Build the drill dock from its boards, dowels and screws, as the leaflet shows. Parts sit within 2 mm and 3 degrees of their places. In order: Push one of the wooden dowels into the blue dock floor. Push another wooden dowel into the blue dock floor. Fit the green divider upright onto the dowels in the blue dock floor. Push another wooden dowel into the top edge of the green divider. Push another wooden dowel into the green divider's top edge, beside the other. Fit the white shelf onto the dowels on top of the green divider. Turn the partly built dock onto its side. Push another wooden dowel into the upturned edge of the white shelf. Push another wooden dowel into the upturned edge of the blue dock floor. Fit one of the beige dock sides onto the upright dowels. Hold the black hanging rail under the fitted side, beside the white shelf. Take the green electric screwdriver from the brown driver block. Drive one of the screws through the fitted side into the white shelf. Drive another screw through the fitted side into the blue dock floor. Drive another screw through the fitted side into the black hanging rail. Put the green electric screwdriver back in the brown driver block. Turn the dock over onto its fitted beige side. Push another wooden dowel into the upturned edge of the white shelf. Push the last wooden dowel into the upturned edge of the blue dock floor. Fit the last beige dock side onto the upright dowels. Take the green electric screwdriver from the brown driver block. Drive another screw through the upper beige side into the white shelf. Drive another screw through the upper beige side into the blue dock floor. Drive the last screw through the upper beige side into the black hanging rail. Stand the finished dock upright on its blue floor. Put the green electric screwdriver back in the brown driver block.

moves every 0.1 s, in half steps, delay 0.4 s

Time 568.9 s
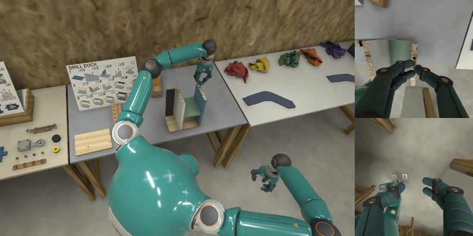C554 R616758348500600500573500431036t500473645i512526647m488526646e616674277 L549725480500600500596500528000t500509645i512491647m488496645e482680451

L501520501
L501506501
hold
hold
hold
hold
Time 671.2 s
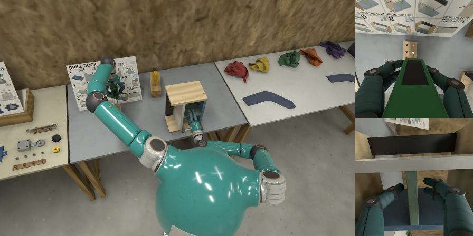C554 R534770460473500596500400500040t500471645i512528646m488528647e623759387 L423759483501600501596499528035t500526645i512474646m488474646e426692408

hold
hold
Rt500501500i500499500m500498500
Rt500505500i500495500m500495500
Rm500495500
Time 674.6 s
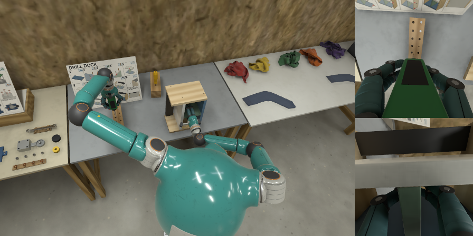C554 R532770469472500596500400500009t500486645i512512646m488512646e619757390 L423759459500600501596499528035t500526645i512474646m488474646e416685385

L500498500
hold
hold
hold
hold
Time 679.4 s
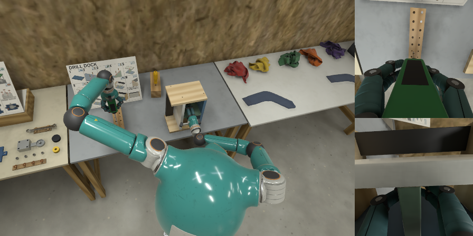C554 R532770469473500596500400500009t500486645i512512646m488512646e619757390 L427754453501600500596499528035t500526645i512474646m488474646e415683380

L569414513e521490546
L565410515
L562406512
L560410508499500501500
L561408507
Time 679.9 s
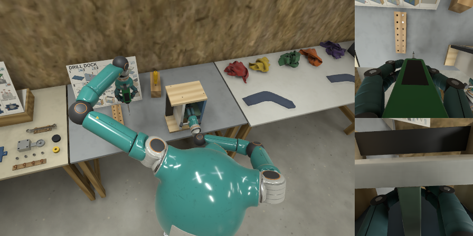C554 R532770469473500596500400500009t500486645i512512646m488512646e619757390 L448734456501600500596499528035t500526645i512474646m488474646e418683388

L564408506
L570414503e551466545
L577422501e556450534
L586432499e561444528
L593442498e564446525
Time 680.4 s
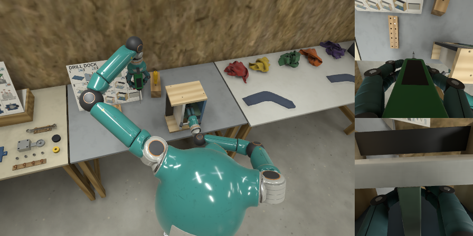C554 R532770469473500596500400500009t500486645i512512646m488512646e619757390 L466709459501600500596499528035t500526645i512474646m488474646e426678402

L602458497e568446520
L606470496e569448513
L607478494e570456515
L604490494e571472520
L589500496e558484519
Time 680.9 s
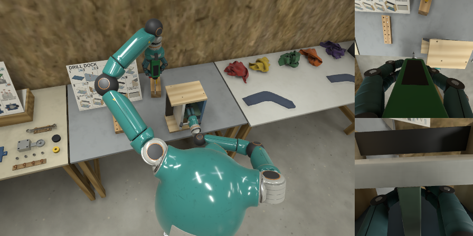C554 R532770469473500596500400500009t500486645i512512646m488512646e619757390 L488689459501600499596499528035t500526645i512474646m488474646e442666411

L568506496
L541516496
L521520497
L507516498
hold
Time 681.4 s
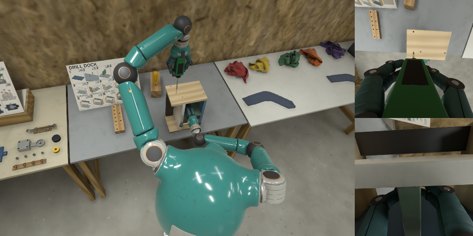C554 R532770469472500596500400500009t500486645i512512646m488512646e619757390 L516685458501600499596500528035t500526645i512474646m488474646e461656416

hold
hold
L500498500
L501500501
L503504503
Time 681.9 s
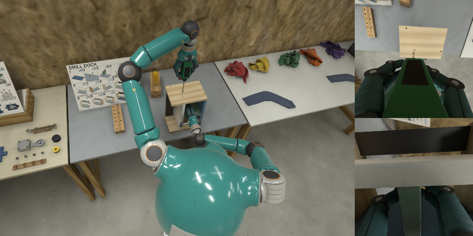C554 R532770469473500596500400500009t500486645i512512646m488512646e619757390 L522689458501600500596499528035t500526645i512474646m488474646e464656418

L502508504
L503512505501498501500
L503514505
L503516503
L500516500
L499514499
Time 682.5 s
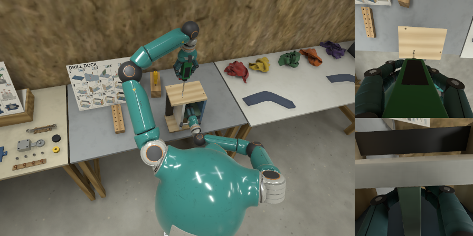C554 R532770469473500596500400500009t500486645i512512646m488512646e619757390 L522691459501600500596499528035t500526645i512474646m488474646e464657418

L500510500
L501508499
hold
Lt500457475i500538481
L500498500
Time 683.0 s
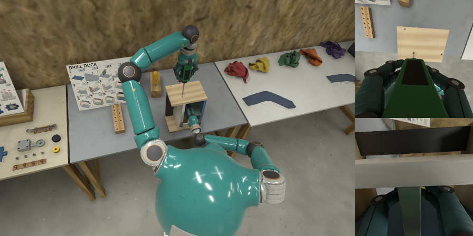C554 R532770469473500596500400500009t500486645i512512646m488512646e619757390 L523695459500600500596499529035t500526645i512474646m488474646e463658419

hold
hold
L501500499
L500506497
L499510499
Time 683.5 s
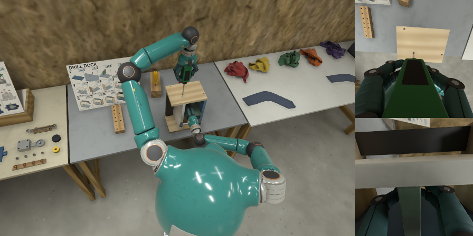C554 R532770469473500596500400500009t500486645i512512646m488512646e619757390 L523696460501600500596499529035t500526645i512474646m488474646e463659419

L500512500
L501512499
L500518500
L500524500
L499528501t500456473i500536484
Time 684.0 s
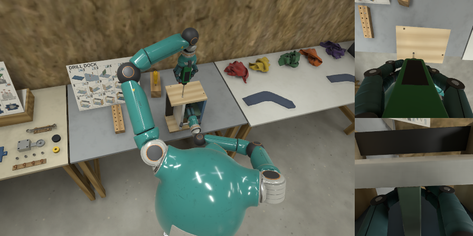C554 R532770469473500596500400500009t500486645i512512646m488512646e619757390 L523698459501600500596499529035t500526645i512474646m488474646e462659420

L499532501
hold
L497532503
Rt500540472i500466480 L499532504
hold
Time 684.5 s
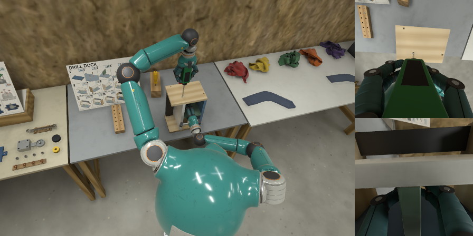C554 R532770469473500596500400500009t500486645i512512646m488512646e619757390 L523698459501600501596499529035t500526645i512474646m488474646e462659420

L499532501
hold
hold
L497530503
hold
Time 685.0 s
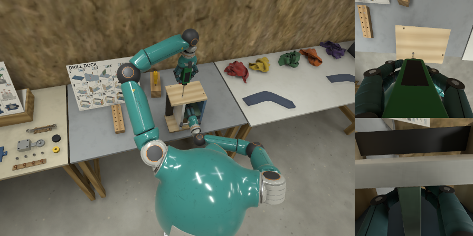C554 R532770469473500596500400500009t500486645i512512646m488512646e619757390 L523699459501600501596499529035t500525645i512474646m488474646e462660420

L499530501
L499532501
hold
hold
L499532504
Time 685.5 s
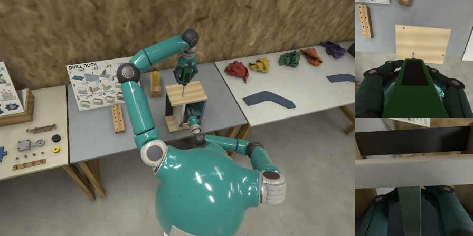C554 R532770469473500596500400500009t500486645i512512646m488512646e619757390 L523699459501600501595499530035t500526645i512474646m488474646e462660420

L499532504
L499534501
hold
hold
L499534504
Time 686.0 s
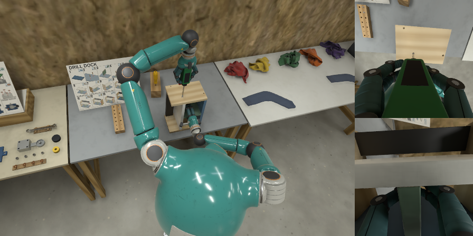C554 R532770469473500596500400500009t500486645i512512646m488512646e619757390 L523700459501600501595499530035t500525645i512474646m488474646e461660420

hold
L497534503
hold
L499534504
L500536503
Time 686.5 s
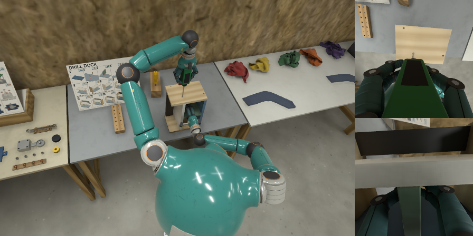C554 R532770469473500596500400500009t500486645i512512646m488512646e619757390 L523700459501600501595499530035t500525645i512474646m488474646e461660420

hold
hold
hold
L497536503
hold
